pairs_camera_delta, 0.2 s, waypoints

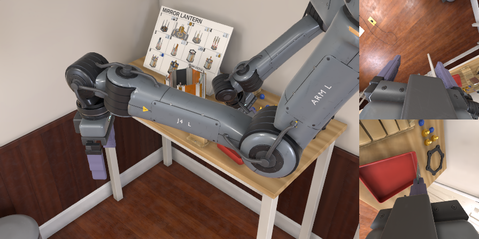R 252 -13 1351, 55 40 73, 62 -79 -4, 2. L -166 84 872, 3 81 58, 5 -58 81, 94. Base. Camera 917, -3 -81 -58

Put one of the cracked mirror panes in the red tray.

R: position x=-1 y=+16 z=+13 rotation rx=+0.0 ry=-0.4 rz=-0.3 grip=-2 | L: position x=+0 y=+0 z=+0 | base forward=+0 left=+0 turn_left=+0.0
